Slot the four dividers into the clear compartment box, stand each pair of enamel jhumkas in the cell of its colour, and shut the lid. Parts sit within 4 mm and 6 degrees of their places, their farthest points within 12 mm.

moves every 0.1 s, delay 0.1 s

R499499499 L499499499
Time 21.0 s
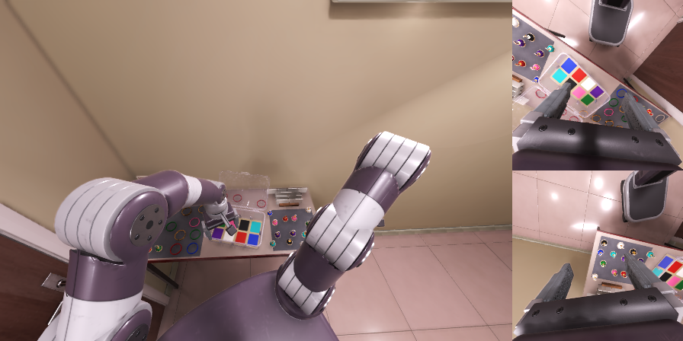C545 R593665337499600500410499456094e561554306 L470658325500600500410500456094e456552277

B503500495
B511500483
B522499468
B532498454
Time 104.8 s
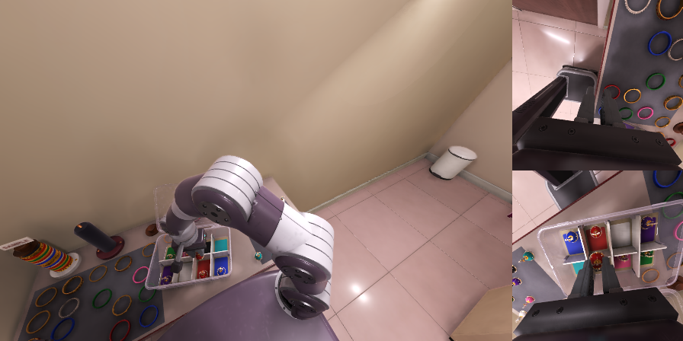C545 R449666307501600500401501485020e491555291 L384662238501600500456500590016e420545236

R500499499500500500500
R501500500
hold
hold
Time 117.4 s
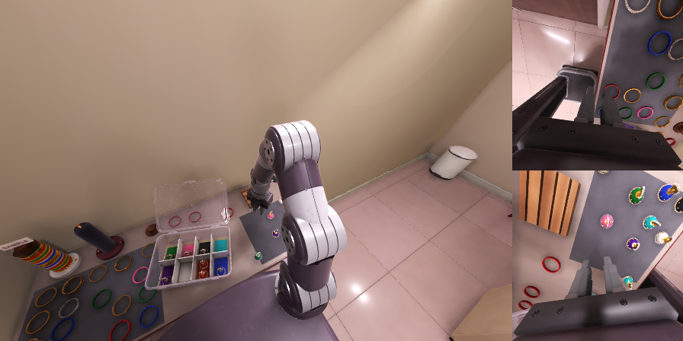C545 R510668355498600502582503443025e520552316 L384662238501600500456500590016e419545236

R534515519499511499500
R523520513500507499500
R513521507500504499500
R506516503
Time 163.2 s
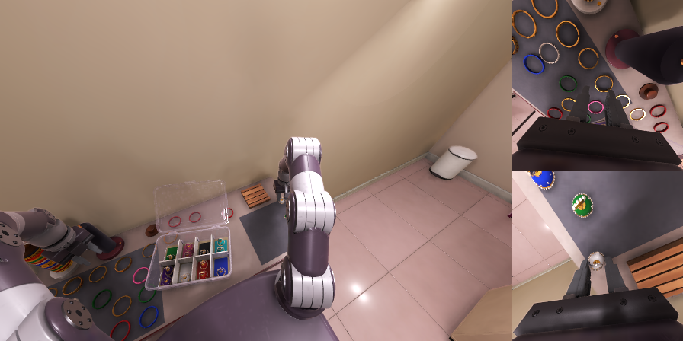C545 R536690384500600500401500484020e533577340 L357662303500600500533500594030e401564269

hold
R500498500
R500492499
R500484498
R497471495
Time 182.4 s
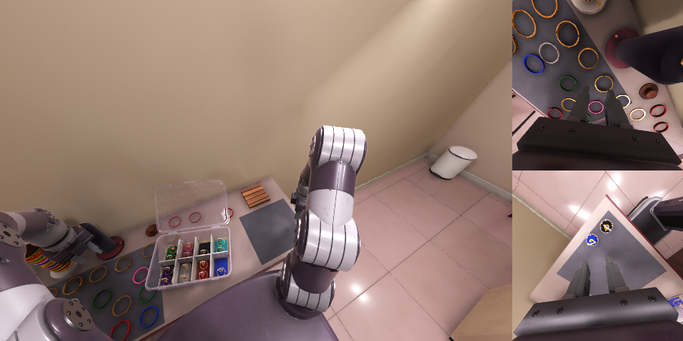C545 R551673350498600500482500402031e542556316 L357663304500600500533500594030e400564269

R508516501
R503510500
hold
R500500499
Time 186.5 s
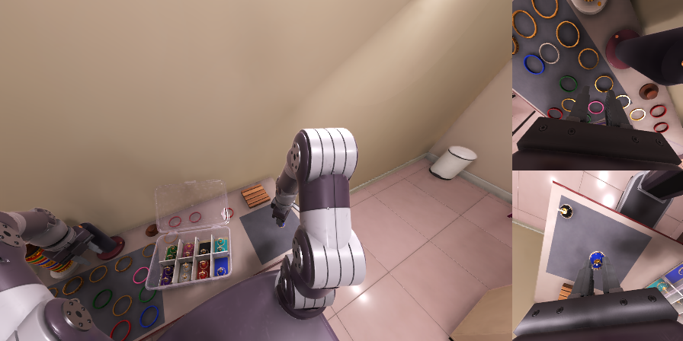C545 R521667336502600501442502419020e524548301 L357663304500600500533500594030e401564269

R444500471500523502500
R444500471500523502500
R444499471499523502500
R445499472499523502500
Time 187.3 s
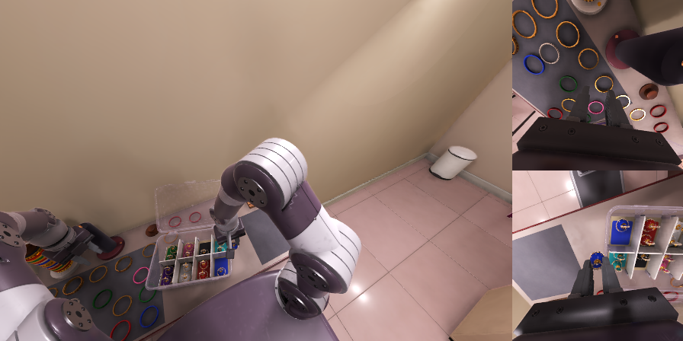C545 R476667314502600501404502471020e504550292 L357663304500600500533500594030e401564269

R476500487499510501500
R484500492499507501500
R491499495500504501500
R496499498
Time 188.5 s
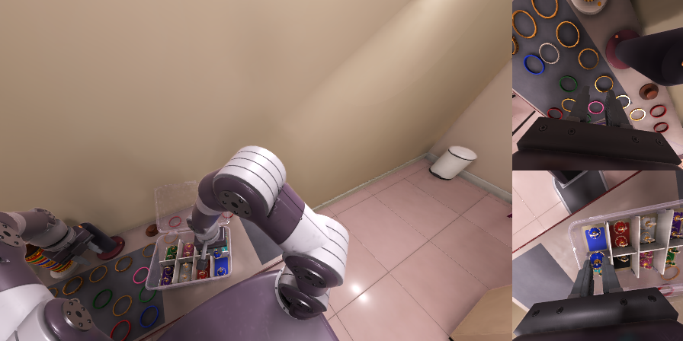C545 R465667309501600500401501485020e499551291 L357663304500600500533500594030e401564269

R502500500
hold
R501499500500501500500
R501500499
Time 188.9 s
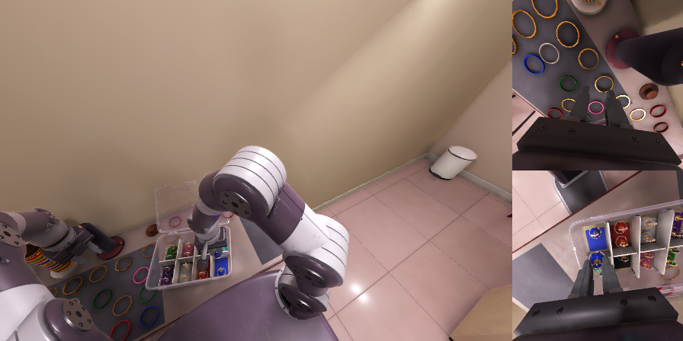C545 R465667309501600500401501486020e499551291 L357663304500600500533500594030e401564269

R502506499
R502514499
R502523500500500501500
R501530500
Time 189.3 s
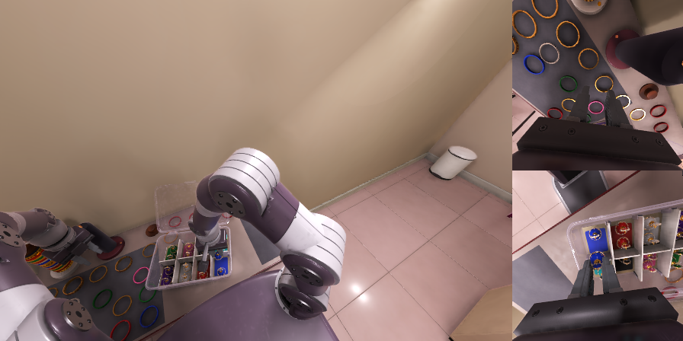C545 R466674309501600500401501486020e495555293 L357663304500600500533500594030e401564269

R501530499
R501527499
R501521500
R501515500500500501500
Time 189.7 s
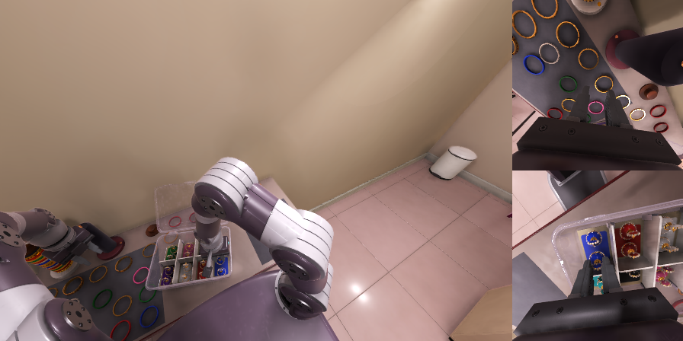C545 R466686309501600500401501486020e488563297 L357663304500600500533500594030e401564269

R502510499
R501505499
R501502500
R501501500500500500511
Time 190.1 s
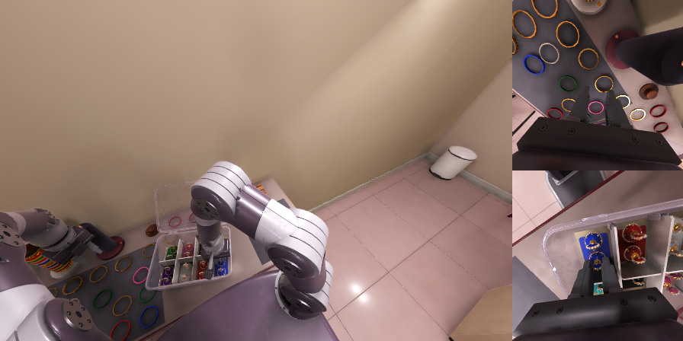C545 R466689309500600500401500486020e486565298 L357663304500600500533500594030e401564269

hold
hold
hold
R502498499
R502492499
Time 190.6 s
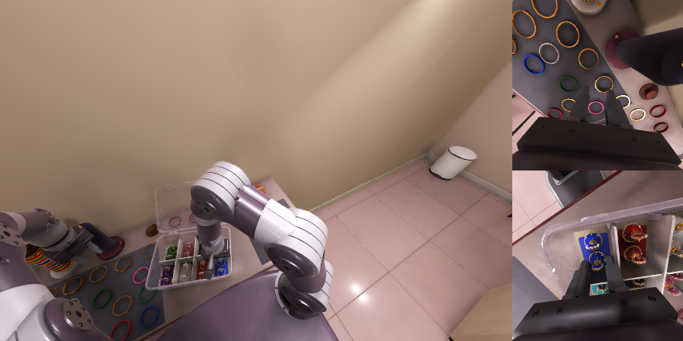C545 R466689309501600500401501486031e486565298 L357663304500600500533500594030e401564269

R501484500
R502473501
R505464504
R509468512
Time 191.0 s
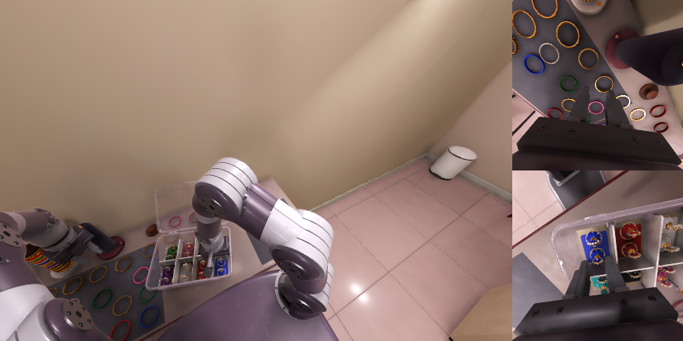C545 R466680310500600500401500486031e493557295 L357663304500600500533500594030e401564269

R515479520500499500500
R527490528500498500500
R540497532500497499500
R551499530501495499500
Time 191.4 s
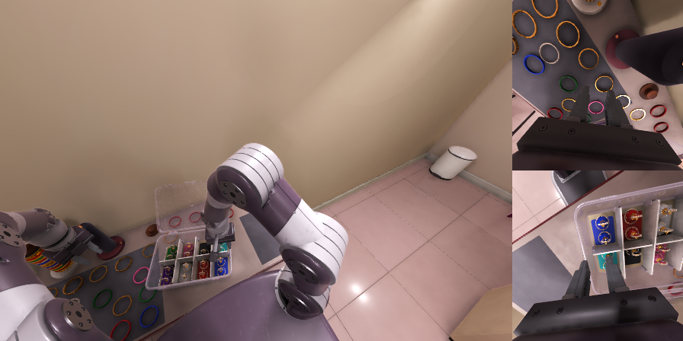C545 R475672320499600499401499484031e503553300 L357663304500600500533500594030e401564269

R559500524501493499500
R563500519501492499500
R564500515501491499500
R564500513501491499500
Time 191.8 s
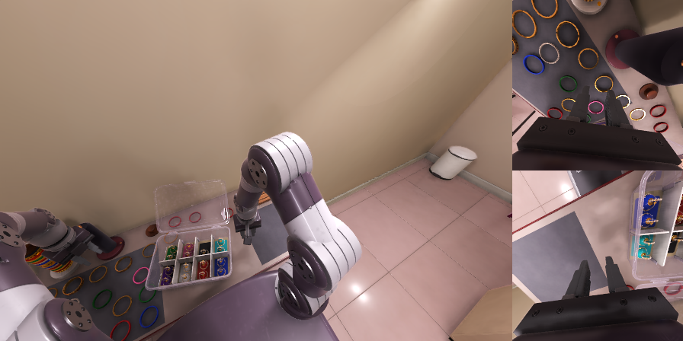C545 R500672329499600500404499473031e516551304 L357663304500600500533500594030e401564269

R565500512501491499500
R565500511500491498500
R566500510500491498500
R562500509501491498500
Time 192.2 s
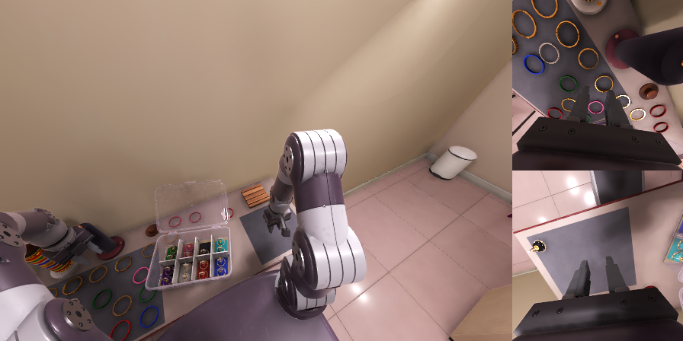C545 R527672335498600499408498460031e531551307 L357663304500600500533500594030e401564269

R559501509501491498500
R550503507500493498500
R542507506500494498500
R532512505500496498500
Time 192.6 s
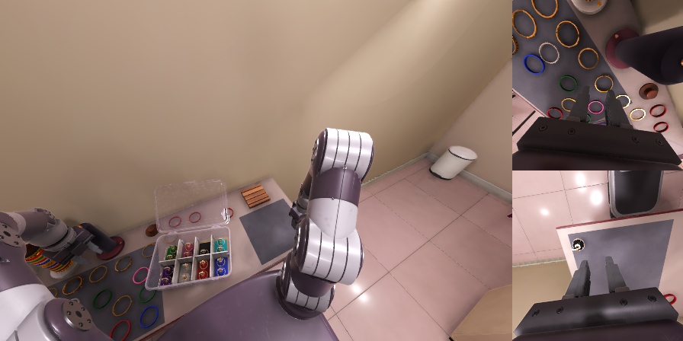C545 R550673338498600500414498449031e542553310 L357663304500600500533500594030e400564269

R521515503500497499500
R511512501
R505508500
R501504499
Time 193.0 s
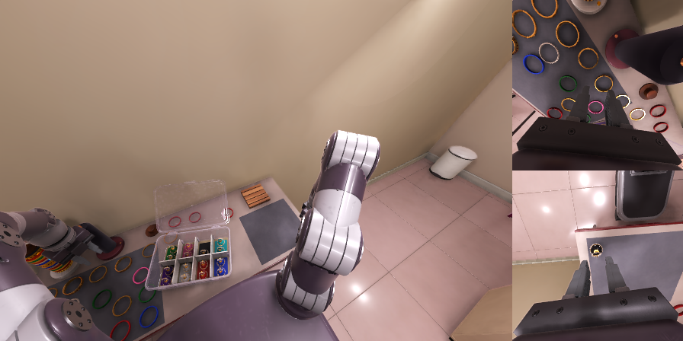C545 R558679340498600500416498446031e547558314 L357663304500600500533500594030e400564269

R501501499
R501500499
hold
hold
hold
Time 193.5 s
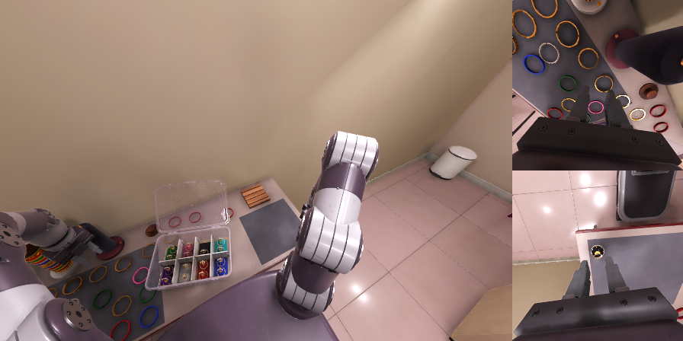C545 R558680340499600500416499446031e547558314 L357663304500600500533500594030e401564269

hold
R500499499
R499499499
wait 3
R500504499500500499500
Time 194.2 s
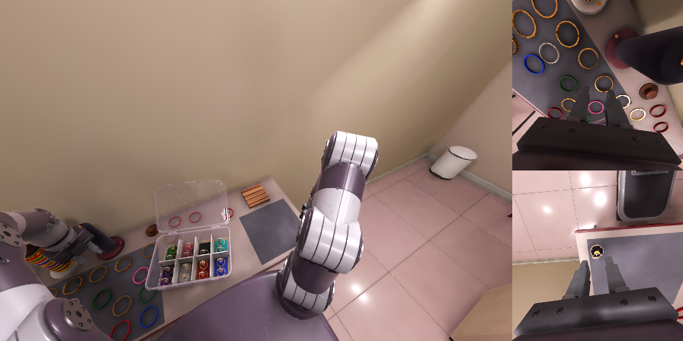C545 R558680340499600500416499446031e547558314 L357663304500600500533500594030e401564269

R500510499
R501514499
R501516498
R500515498
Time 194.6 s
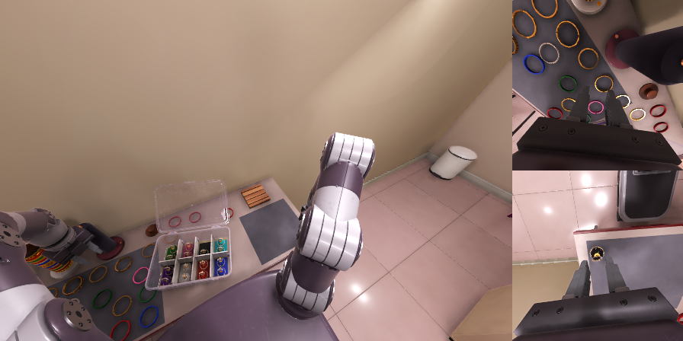C545 R558685339500600500416499446031e548562318 L357663304500600500533500594030e401564269

R500511499
R500507499
R501504499
hold
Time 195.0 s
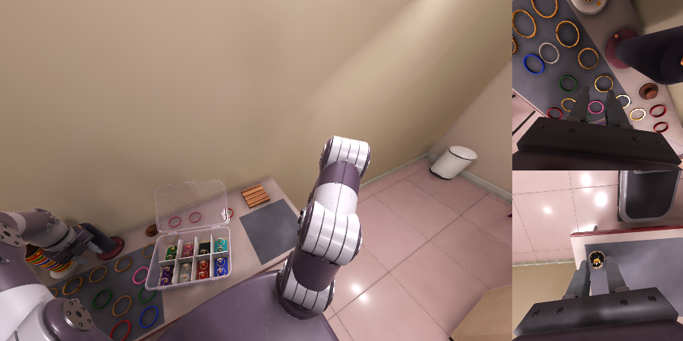C545 R557690339500600500416499446031e549565321 L357663304500600500533500594030e401564269

R500500499501500499470
hold
R500499500500500500500
hold
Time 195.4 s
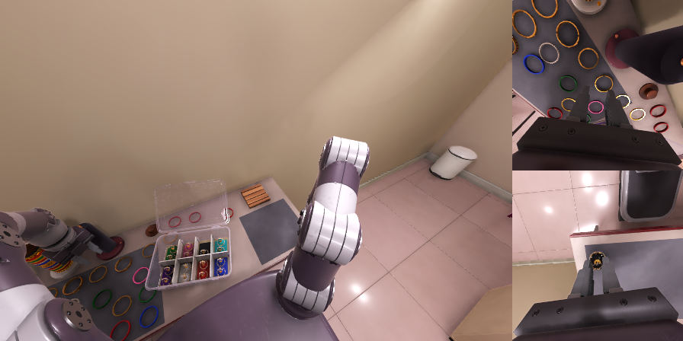C545 R558690339501600500416501446020e549565321 L357663304500600500533500594030e401564269

hold
R500493499
R500484498
R496472498
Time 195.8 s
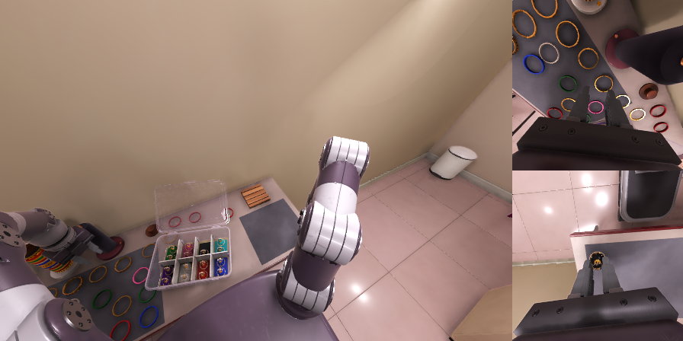C545 R557688339500600500416500446020e548562318 L357663304500600500533500594030e400564269

R488463497500501500500
R473461496500503500500
R458466494499505501500
R445475492499506501500
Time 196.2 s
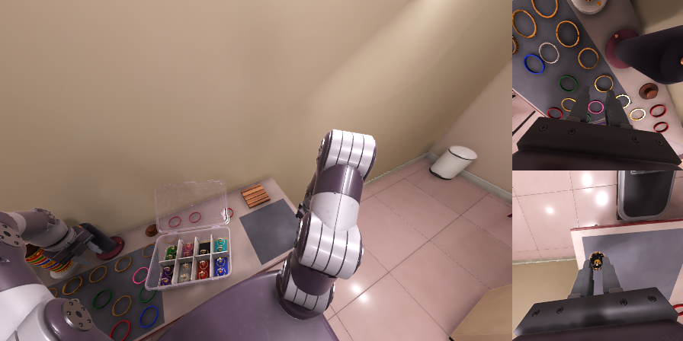C545 R549673339501600501414502449020e538551307 L357663304500600500533500594030e400564269

R439485491500506501500
R437493491500506502500
R436497491499507503500
R436499491500507502500
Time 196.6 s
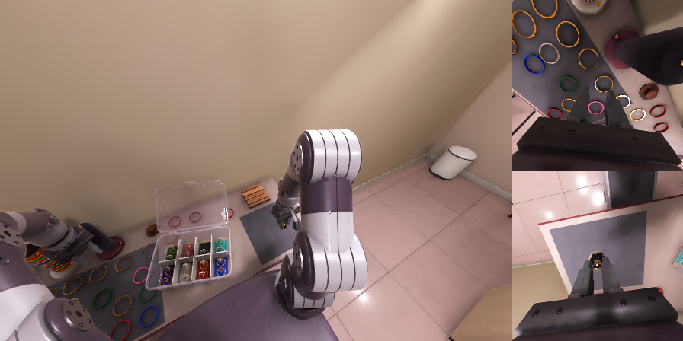C545 R523667336502600500410502457020e525548301 L357663304500600500533500594030e401564269

R436500491500507502500
R435499491500507502500
R435499491499507502500
R436500491499507502500
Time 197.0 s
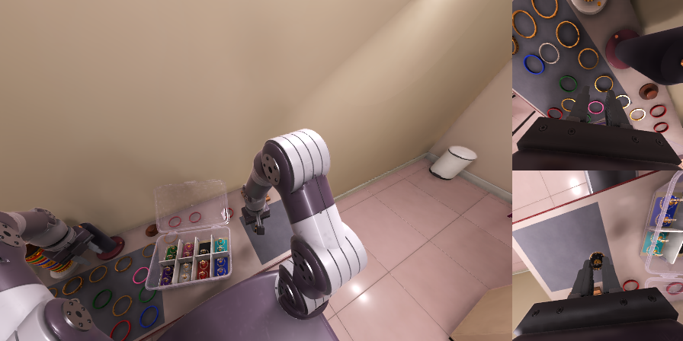C545 R495667333503600501406503467020e511550301 L357663304500600500533500594030e401564269

R435500491500507502500
R438499492500507502500
R443499492499507502500
R450499493499506502500
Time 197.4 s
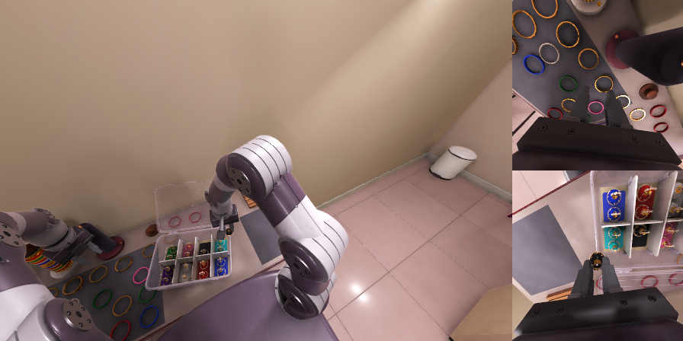C545 R467667330502600500403502478020e497554301 L357663304500600500533500594030e401564269

R458500494500504501500
R466500495500503501500
R474500496500503501500
R483499497500502501500
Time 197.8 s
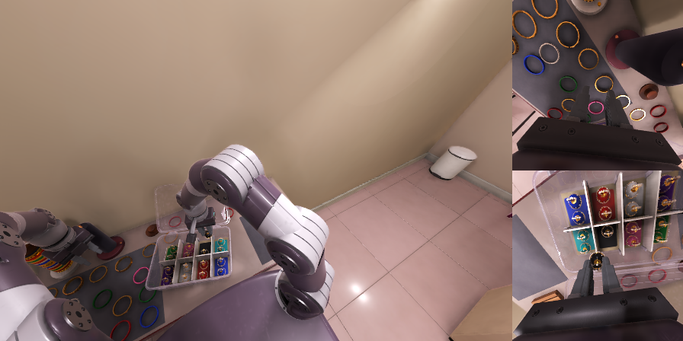C545 R450667327502600500401502484020e489559301 L357663304500600500533500594030e401564269

R491499498500501501500
R496499499
hold
hold
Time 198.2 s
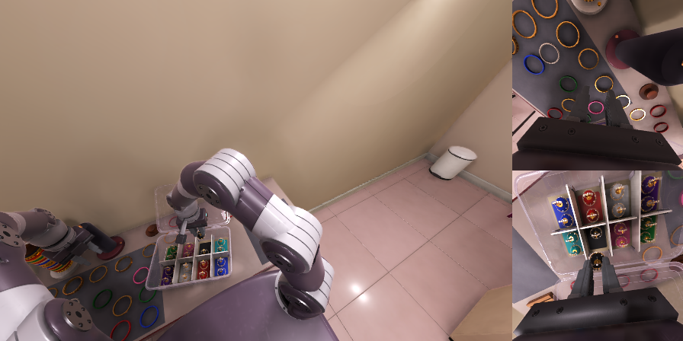C545 R446667327501600500401501485020e487560301 L357663304500600500533500594030e401564269

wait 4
R502499500
hold
R502499500
hold
hold
R502506499
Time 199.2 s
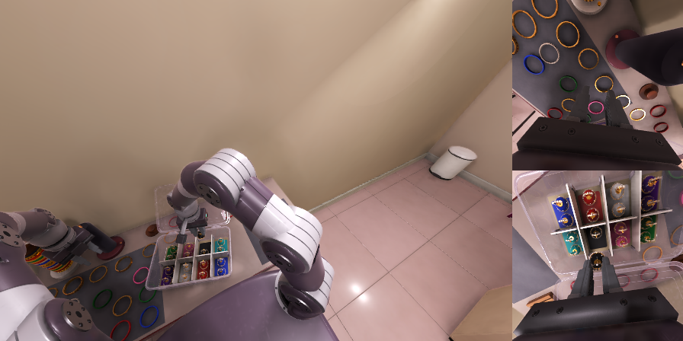C545 R446667327501600500401501485020e488559301 L357663304500600500533500594030e401564269

R502515499
R501525500500500501500
R501531500
R501530500
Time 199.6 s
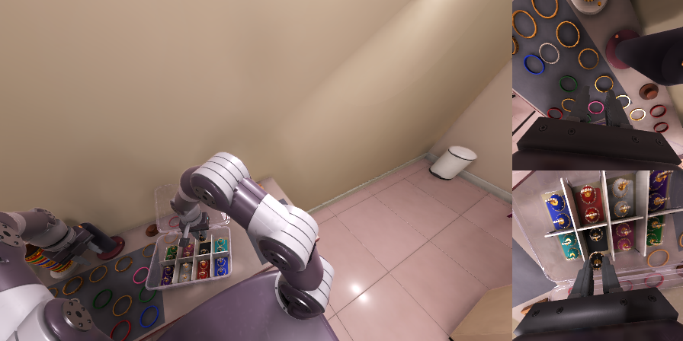C545 R446677327501600500401501485020e483565304 L357663304500600500533500594030e401564269

R501527499
R501521499
R501516499
R501510500
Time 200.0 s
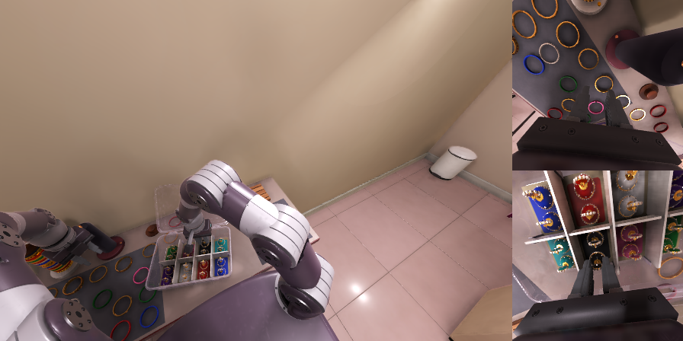C545 R446688327501600500401501485020e479572306 L357663304500600500533500594030e401564269

R501505500500500501500
hold
R502500499500500500511
hold
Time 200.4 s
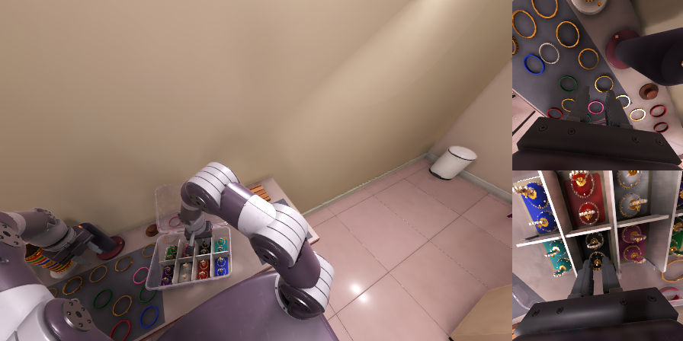C545 R446689327501600500401500485026e479573306 L357663304500600500533500594030e401564269

hold
hold
R501498500
R501492500
R501483500
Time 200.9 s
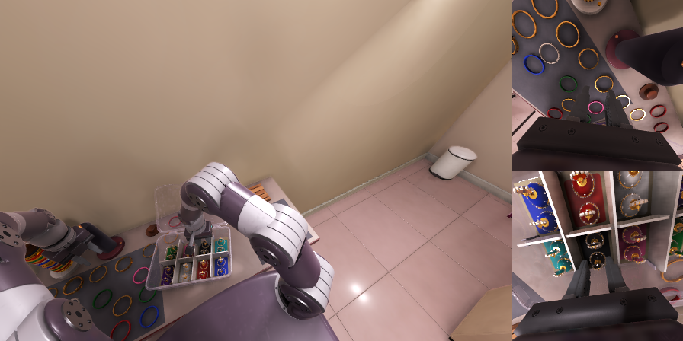C545 R446688327501600500401501485031e479572306 L357663304500600500533500594030e401564269

R503468500
R506454501
R514446507
R523444514500501500500
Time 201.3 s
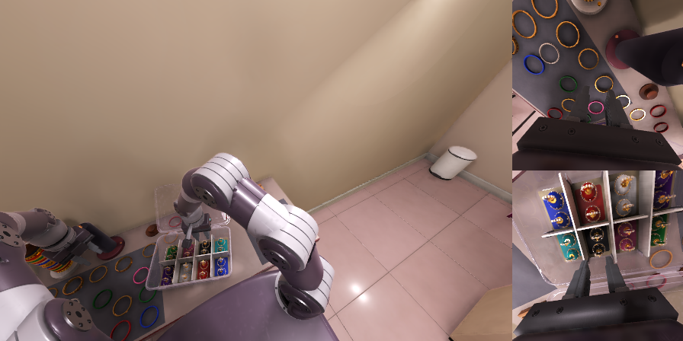C545 R449670329500600500401500485031e488560302 L357663304500600500533500594030e401564269

R536456523
R546471529
R546485530
R542494528501502500500
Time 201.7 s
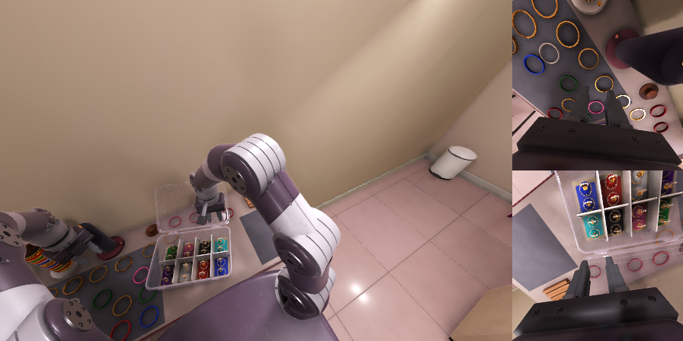C545 R465656340499600500401499486031e502552303 L357663304500600500533500594030e401564269

R538498528505509503500
R533499529509515506500
R527499530513518509500
R521499530518519512500
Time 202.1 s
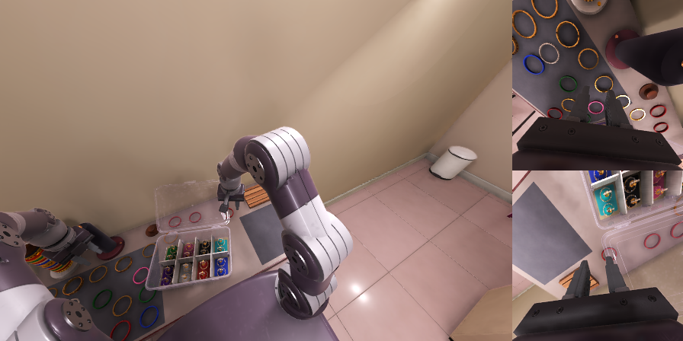C545 R479656353491599512401490505031e512549303 L357663304500600500533500594030e401564269

R513498527521518515500
R506497524522516517500
R502496522522513518500
R499495519522510519503
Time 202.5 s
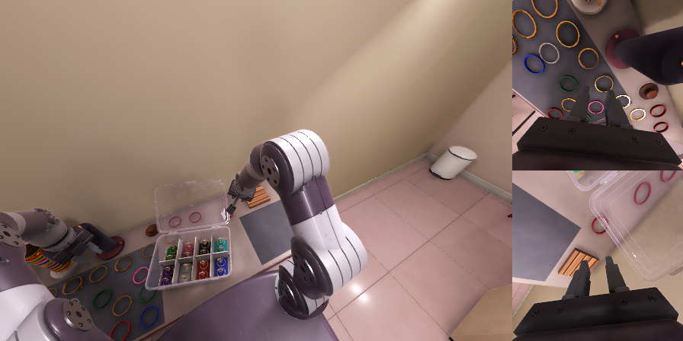C545 R482655364475585546410462521031e516549300 L357663304500600500533500594030e401564269

R499495516519505516500e500508507
R498496513516499512500e499510512
R496497510515489510500e503511517
R495496507513480509500
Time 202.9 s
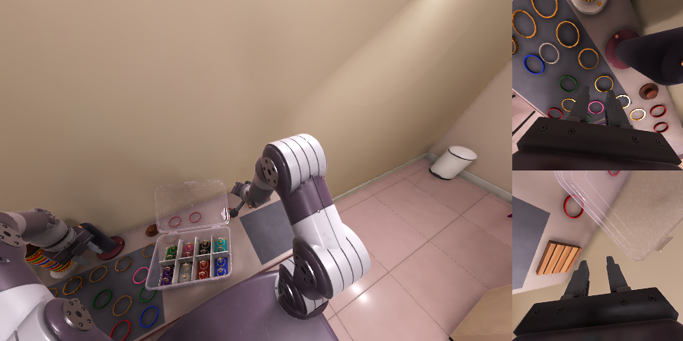C545 R481653370458564564419441505034e517553305 L357663304500600500533500594030e401564269

R495496504510477508500
R496497503508476508500
R496498502507475508500
R496498501505476508500
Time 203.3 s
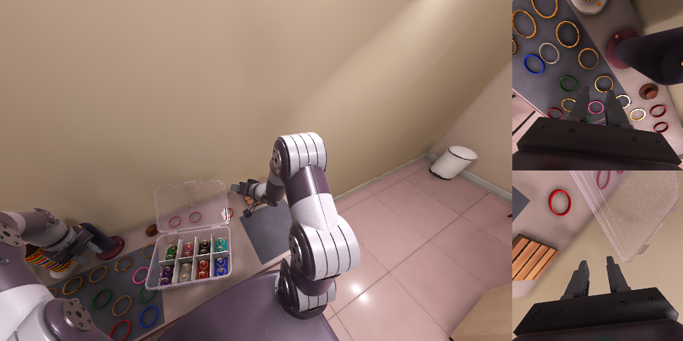C545 R478652372430549551432433470034e523559316 L357662304500600500533500594030e401564269

R497498499504477508500
R498498499504477508500
R498498499505477507500
R498498498505477507500
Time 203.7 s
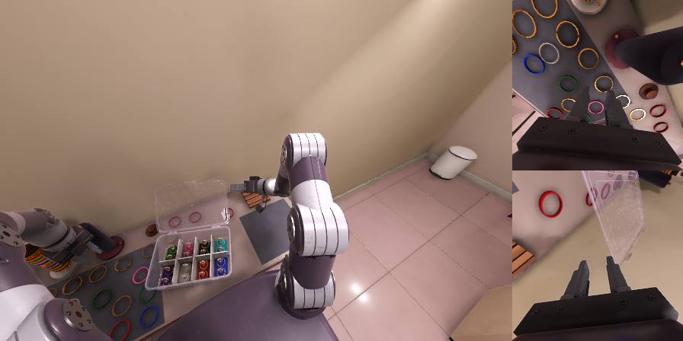C545 R476651372411537525455429445034e529566328 L357662304500600500533500594030e401564269

R499498498505479506500
R499498498504480506500
R499498498503482506500
R499498499502486505500
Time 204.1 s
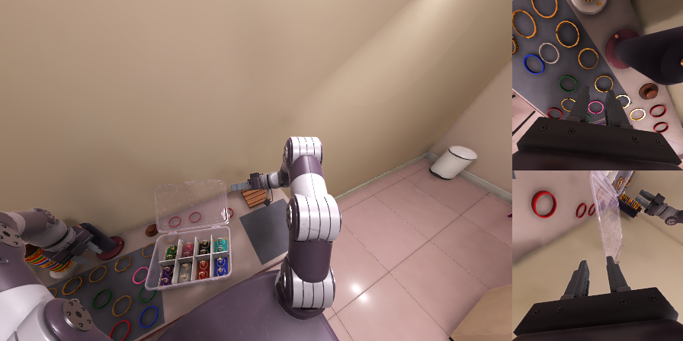C545 R476650371404527498482430431034e531575336 L357662304500600500533500594030e401564268

R500498500500490505500
R500498500499493506500
R500497500499496505500
R500498500499498504500
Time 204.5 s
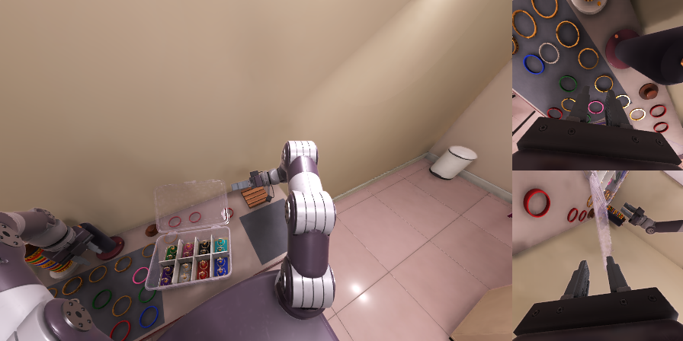C545 R476650371403520486495429430034e531580340 L357662303500600500533500594030e401564268

hold
hold
R500499499
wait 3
R500499499
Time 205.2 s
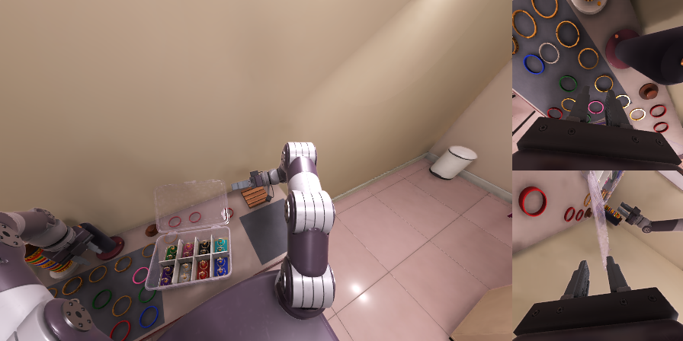C545 R475649372403518486497428430034e531582341 L357662303500600500533500594030e401564268

R499499499
hold
hold
hold
R494499498
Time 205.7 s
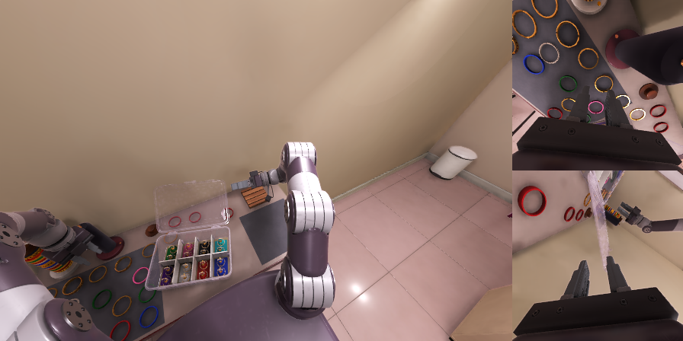C545 R475649372403518486497428430034e531582341 L357662303500600500533500594030e401564268

R486499497
R476500496
R469500494
R477495490501500500500
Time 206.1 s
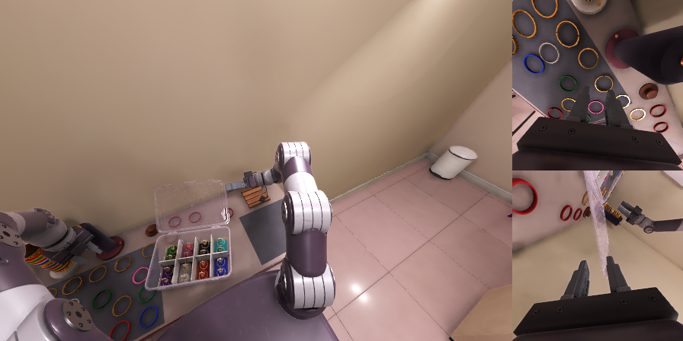C545 R465650370403518486497428430034e525581341 L357662304500600500533500594030e401564268

R490489486503499501500
R501484481510496502500
R507481476517493503500
R508480471521492505500
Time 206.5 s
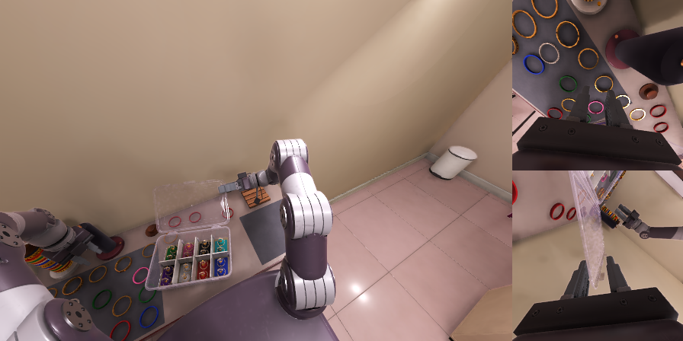C545 R464644362403518483503439420034e524574335 L357662303500600500533500594030e401564268

R507482467524490506500
R507485465526489506500
R508489464526489506500
R508492465527489507500
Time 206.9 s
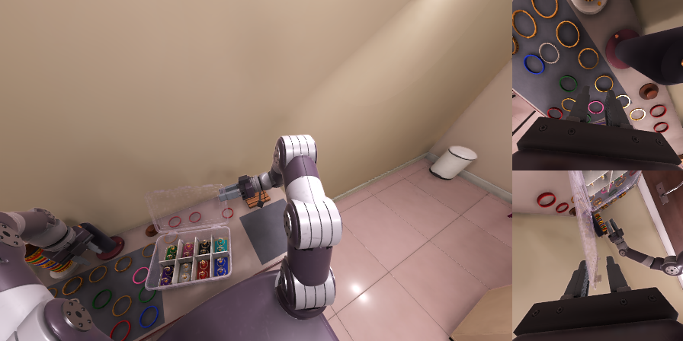C545 R466637348404517476519474405034e525567328 L357662304500600500533500594030e401564269

R506495466528489508500
R505499467527488509500
R504501467527488510500
R503504466526488510500
